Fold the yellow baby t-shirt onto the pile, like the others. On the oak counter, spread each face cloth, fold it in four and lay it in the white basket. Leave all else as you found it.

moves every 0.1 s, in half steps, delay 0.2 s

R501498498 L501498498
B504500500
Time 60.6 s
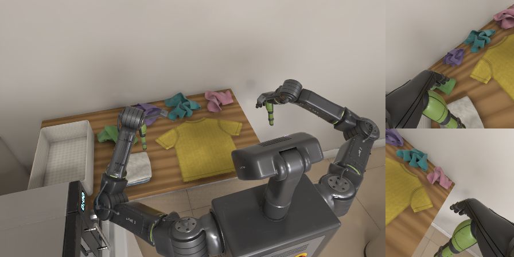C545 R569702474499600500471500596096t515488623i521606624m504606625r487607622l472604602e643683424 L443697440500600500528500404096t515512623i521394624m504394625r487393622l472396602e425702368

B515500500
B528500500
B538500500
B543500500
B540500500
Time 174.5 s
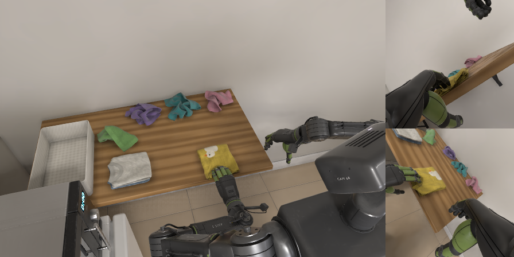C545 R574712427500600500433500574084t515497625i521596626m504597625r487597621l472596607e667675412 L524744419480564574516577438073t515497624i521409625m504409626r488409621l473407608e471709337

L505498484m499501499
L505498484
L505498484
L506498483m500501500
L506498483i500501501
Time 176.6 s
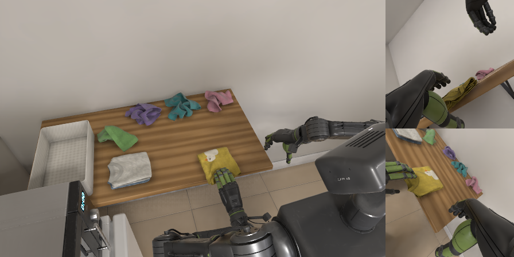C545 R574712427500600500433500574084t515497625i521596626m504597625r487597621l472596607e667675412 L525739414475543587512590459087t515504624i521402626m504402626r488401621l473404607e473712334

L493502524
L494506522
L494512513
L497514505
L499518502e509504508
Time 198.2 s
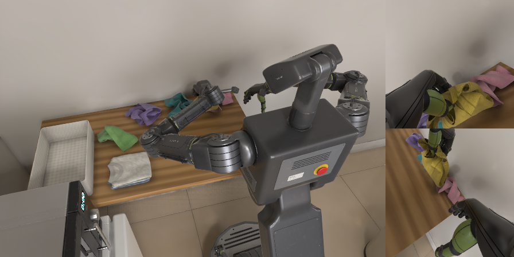C545 R563712500500600500432500574084t515497625i521596626m504597625r487597621l472596607e656675485 L505704509489592539524540412004t516459622i521440625m504441625r488442620l473444609e456691423

L476482459497520501500
L476484462497520501500t500489496
L476486462498520499500
L475486461498520499500
L475488461497522501500i500509497
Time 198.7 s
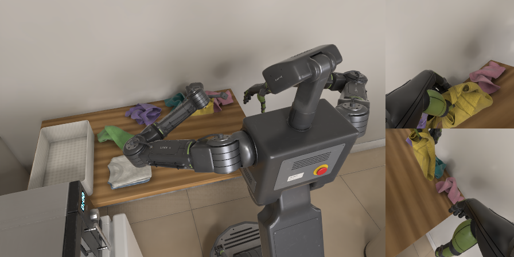C545 R562712500500600500432500574084t515497625i521596626m504597625r487597621l472596607e656675485 L499700499496592538508539408004t517459622i521440625m504441625r488442620l473444609e445684407

L474490463497522501500
L474492463500520500500
L475492464500520500500
L475492464498520499500
L474492463498520499500
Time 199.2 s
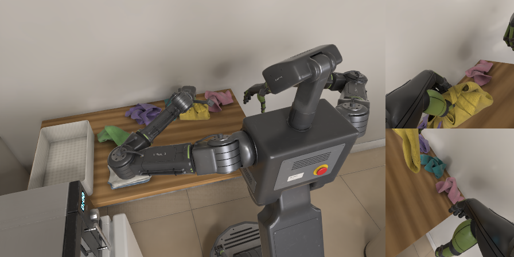C545 R562712500500600500432500574084t515497625i521596626m504597625r487597621l472596607e656675485 L492698489504593537490537408004t517459623i521440625m504441625r488442620l473444609e439674388

L474494463499520502500
L473494464499520502500
L473494464498520499500
L474494463498520499500
L474494463497522501500
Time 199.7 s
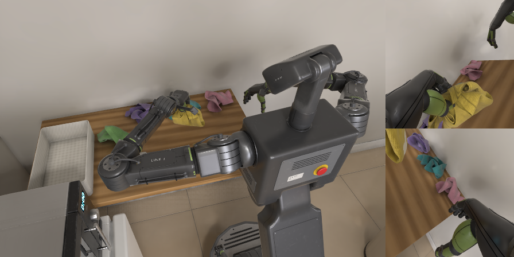C545 R562712500500600500432500574084t515497625i521596626m504597625r487597621l472596607e656675485 L483696478511593535471536412004t517459623i521440625m504441625r488442620l473444609e438664372

L473494464499522502500
L474494465500522500500
L475496464498520499500
L475494464497520501500
L474494465499522502500
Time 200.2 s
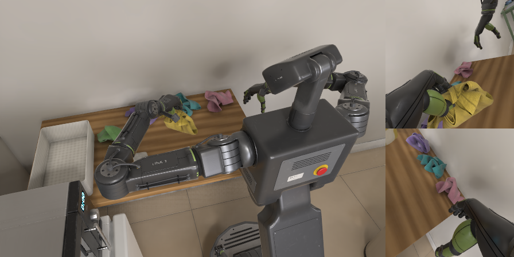C545 R562712500500600500432500574084t515497625i521596626m504597625r487597621l472596607e656675485 L475695469517593531454536418003t517459623i521440625m504441625r488442620l473444609e440657361

L474494465500522500500
L476496466500520500500
L475496468499520502500
L475496468499522502500
L475496468498522499500
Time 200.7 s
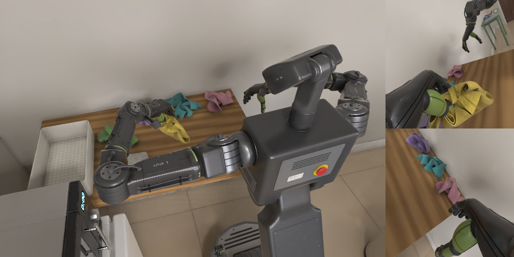C545 R562712500500600500432500574084t515497625i521596626m504597625r487597621l472596607e656675485 L467695459522594527440535428003t517459623i521440625m504441625r488442620l473444609e442654356

L475498468498520499500
L475498468499520502500
L475498468498520503500
L477498469499520502500
L477500472499520502500
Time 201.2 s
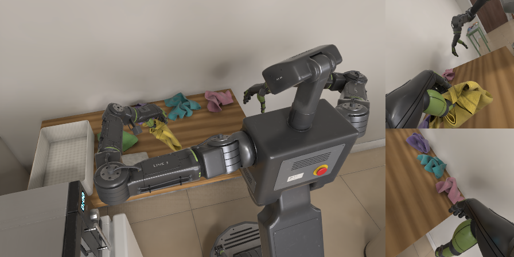C545 R562712500500600500432500574084t515497625i521596626m504597625r487597621l472596607e656675485 L460694451527594521427534441003t517459623i521440625m504441625r488442620l473444609e442654356

L477502472499520502500
L476502471499520502500
L476500471499520502500
L477500472499520502500
L477502472499520502500
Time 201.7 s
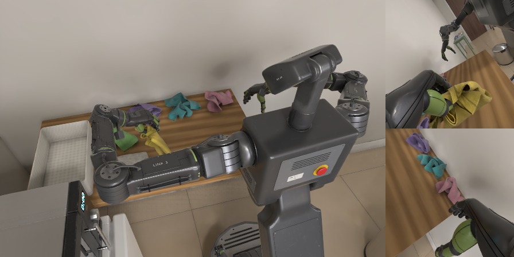C545 R562712500500600500432500574084t515497625i521596626m504597625r487597621l472596607e656675485 L452695442529594516416533456003t517459623i521440625m504441625r488442620l473444609e441655357

L477502472499520502500
L476502474499520502500
L480502476499520502500
L489502484
L499498494497504501500
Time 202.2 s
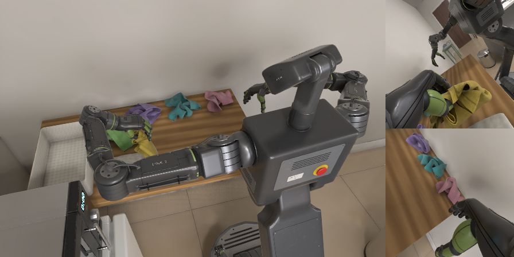C545 R562712500500600500432500574084t515497625i521596626m504597625r487597621l472596607e656675485 L445696435530595510409532473003t517459623i521440625m504441625r488442620l473444609e440657361

hold
hold
hold
hold
L506498499
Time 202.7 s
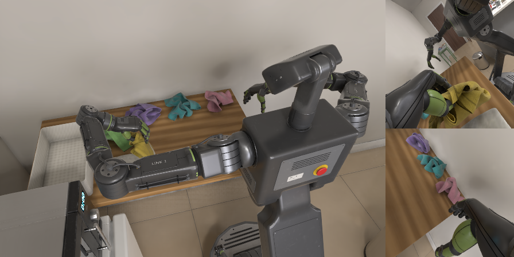C545 R562712500500600500432500574084t515497625i521596626m504597625r487597621l472596607e656675485 L443697433531595507408531478003t517459623i521440625m504441625r488442620l473444609e440658363

hold
hold
hold
hold
hold
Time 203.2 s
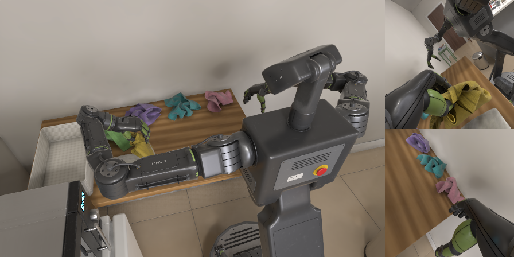C545 R562712500500600500432500574084t515497625i521596626m504597625r487597621l472596607e656675485 L444697433530595507408531478003t517459623i521440625m504441625r488442620l473444609e440658362

hold
hold
hold
hold
hold
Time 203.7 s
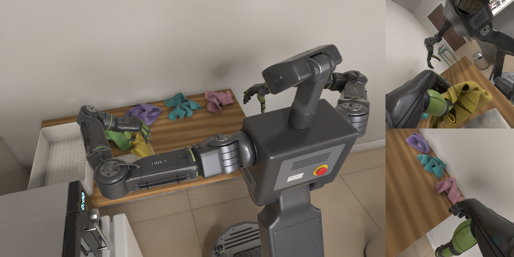C545 R562712500500600500432500574084t515497625i521596626m504597625r487597621l472596607e656675485 L444697433530595507408531478003t517459623i521440625m504441625r488442620l473444609e440658362

hold
hold
hold
hold
hold
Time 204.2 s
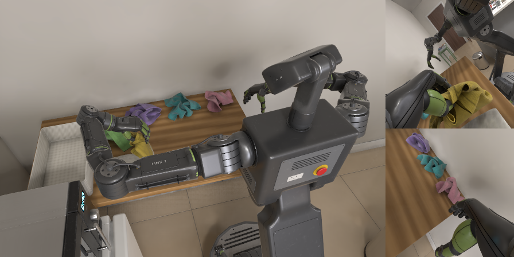C545 R562712500500600500432500574084t515497625i521596626m504597625r487597621l472596607e656675485 L444697433530595507408531478003t517459623i521440625m504441625r488442620l473444609e440658362

hold
hold
hold
hold
hold
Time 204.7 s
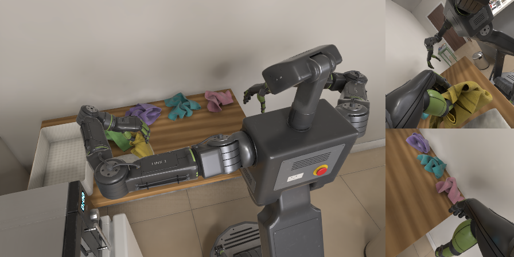C545 R562712500500600500432500574084t515497625i521596626m504597625r487597621l472596607e656675485 L444697433530595507408531478003t517459623i521440625m504441625r488442620l473444609e440658362

hold
hold
hold
hold
L496508500
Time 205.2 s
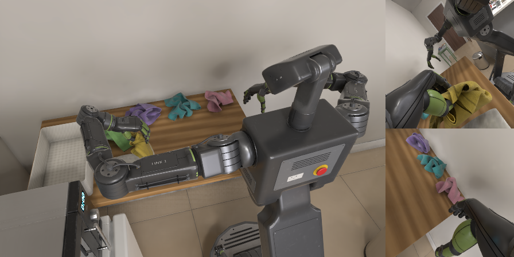C545 R562712500500600500432500574084t515497625i521596626m504597625r487597621l472596607e656675485 L444697433530595507408531478003t517459623i521440625m504441625r488442620l473444609e440658362

L487516502
L484518499
L482518498
L483514497
L483512494501500503500
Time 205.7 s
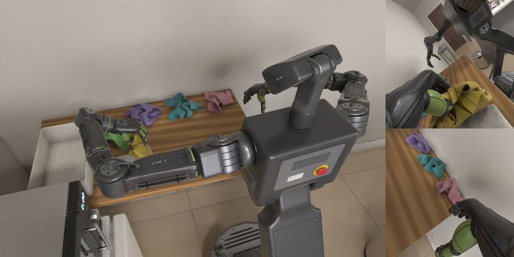C545 R562712500500600500432500574084t515497625i521596626m504597625r487597621l472596607e656675485 L441700433530595507408531478003t517459623i521440625m504441625r488442620l473444609e439659364

L481508493
L478506494
L476506493
L476506493499500502500
L477506491
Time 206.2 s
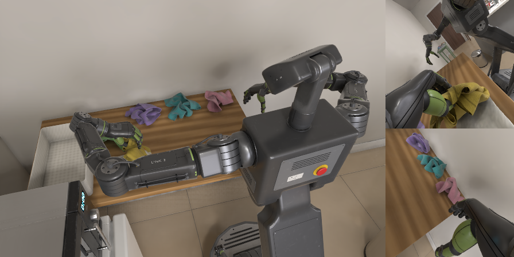C545 R562712500500600500432500574084t515497625i521596626m504597625r487597621l472596607e656675485 L435704432530595507407530478003t517459623i521440625m504441625r488442620l473444609e439661366

L479506492501500503500
L481508493
L481512493499500502500
L481514493499500502500
L483514494
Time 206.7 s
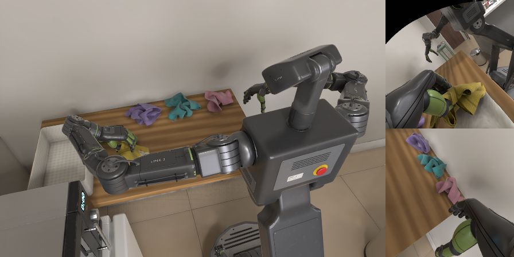C545 R562712500500600500432500574084t515497625i521596626m504597625r487597621l472596607e656675485 L428707431528596507407529478003t517459623i521440625m504441625r488442620l473444609e438663369

L483514494500500504500
L483516494
L485516493
L487518494499500502500
L487520494
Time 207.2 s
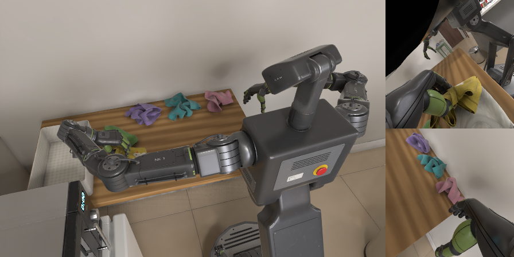C545 R562712500500600500432500574084t515497625i521596626m504597625r487597621l472596607e656675485 L423711429527596507407528477003t517459623i521440625m504441625r488442620l473444609e438666373

L489518495498500503500
L495510497
hold
hold
hold
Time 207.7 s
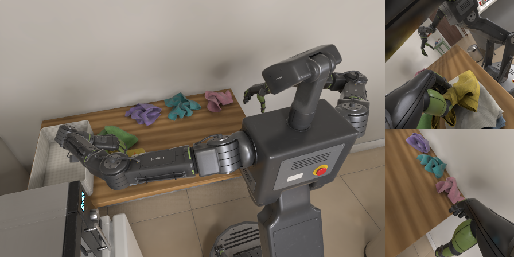C545 R562712500500600500432500574084t515497625i521596626m504597625r487597621l472596607e656675485 L418717428525597505406526477003t517459623i521440625m504441625r488442620l473444609e438668376

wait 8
L504502498501500498500
L504508498
L504510500
L504508500
L506508499501500498500
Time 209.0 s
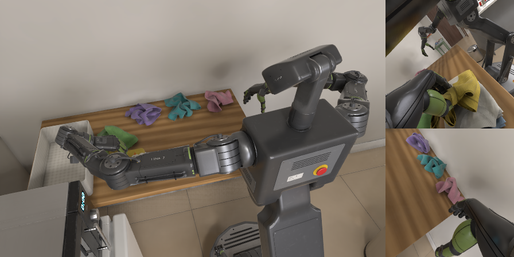C545 R562712500500600500432500574084t515497625i521596626m504597625r487597621l472596607e656675485 L418718428526596506406526477003t517459623i521440625m504441625r488442620l473444609e438668376

L506508499
L506510499
L507510500e497498505
L507508500501500498500
L506506499
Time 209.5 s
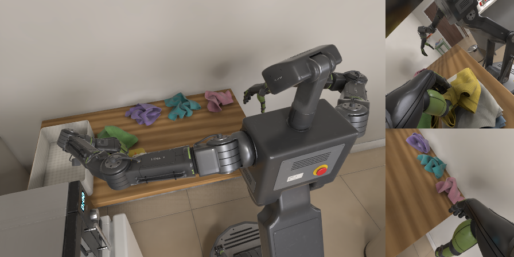C545 R562712500500600500432500574084t515497625i521596626m504597625r487597621l472596607e656675485 L419721429527596506407528477003t517459623i521440625m504441625r488442620l473444609e438670377

L507508500
L507510500
L507510500501502498500
L507508500
hold
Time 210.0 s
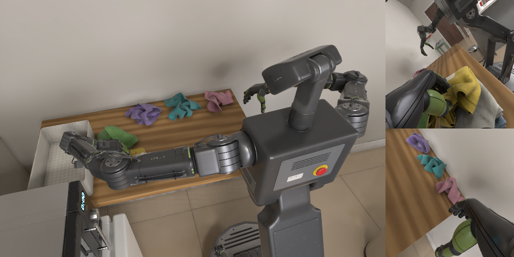C545 R562712500500600500432500574084t515497625i521596626m504597625r487597621l472596607e656675485 L420724429528596507407528477003t517459623i521440625m504441625r488442620l473444609e438670377

L506502499
hold
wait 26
L501498498t499491497i499507498m500502499r500498501l499498501
L498496499t498506501i500496500m500492501r499488502l498488503
L497496498499500502500t498526503i500480501m500478501r500481502l498474502
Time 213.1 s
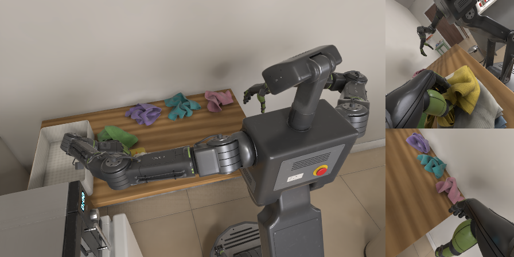C545 R562712500500600500432500574084t515497625i521596626m504597625r487597621l472596607e656675485 L421725429529596507407529478003t517459623i521440625m504441625r488442620l473443609e438670378

L498496496t498535502i500476501m500474501r500477501l499475500
L498496496499500502500t499529500i500478499m500478499l502482497
L497496498t499519499i500489499m500487499r500488499l502490497
L497498498501500503500t500513498m500496499
L495496497500500504500t500509499r500496499
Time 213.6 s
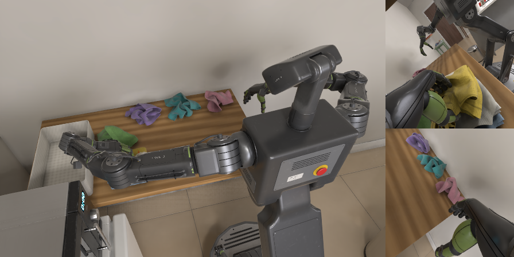C545 R562712500500600500432500574084t515497625i521596626m504597625r487597621l472596607e656675485 L419725428528596506407528478061t515490625i521414626m504413625r488416623l472414610e438670378

L495496497
L497494498t500502500
L497494498501500503500t500498500
L498496496t500496500
L498496496499500502500t500496501
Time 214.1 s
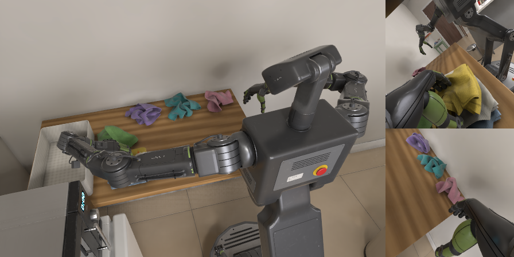C545 R562712500500600500432500574084t515497625i521596626m504597625r487597621l472596607e656675485 L417724428526596506406526478073t515500624i521412625m504411625r488411621l473412609e438670379

L496494495499500502500
L497494498501500503500
L497494498500500504500
L497494498
L498494496499500502500
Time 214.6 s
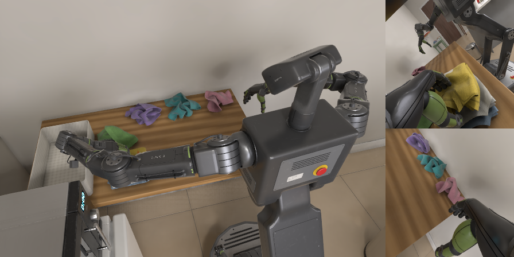C545 R562712500500600500432500574084t515497625i521596626m504597625r487597621l472596607e656675485 L415724428523597506406524478069t515495625i521412625m504411625r488411621l473411609e438670380

L498496496499500502500
L497496498
L497496498501500503500
L495494497500500504500
L491492495499500506500
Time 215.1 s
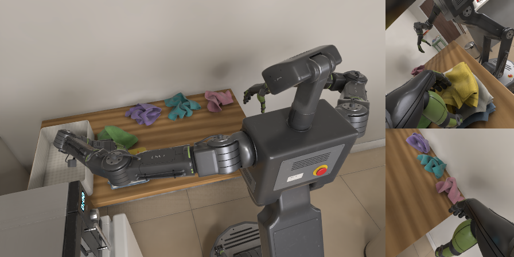C545 R562712500500600500432500574084t515497625i521596626m504597625r487597621l472596607e656675485 L413723427522598505405522477069t515495625i521412625m504411625r488411621l473411609e438670381

L489490495499500506500
L489488495499500506500
L493486496499500506500
L496484495499500506500
L498484496
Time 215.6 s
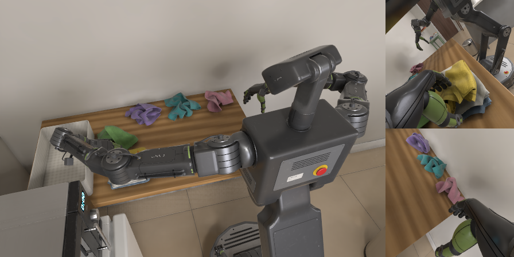C545 R562712500500600500432500574084t515497625i521596626m504597625r487597621l472596607e656675485 L410721426516599504404517477069t515495625i521412625m504411625r488411621l473411609e438669381

L501482498500500504500
L501480498
L502478497498500503500
L504478498498500503500
L503476499
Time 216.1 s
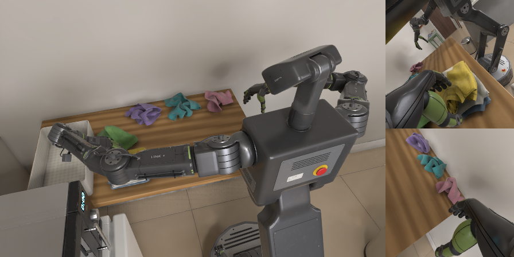C545 R562712500500600500432500574084t515497625i521596626m504597625r487597621l472596607e656675485 L409717426513599503404513477069t515495625i521412625m504411625r488411621l473411609e437667380

L503474499501500503500
hold
hold
L502496497
hold
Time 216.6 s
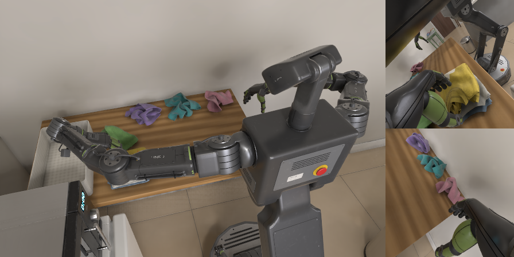C545 R562712500500600500432500574084t515497625i521596626m504597625r487597621l472596607e656675485 L409713426510599502403511477069t515495625i521412625m504411625r488411621l473411609e437666378

Li500499500
Lt516492501i500490499m500496501r500499500
Lt544468494i502473493m500483501r499490500l498495498
Lt554443477i504461484m500460495r498474496l495486494
L503498499t535427460i505461477m501452485r496455483l490473484
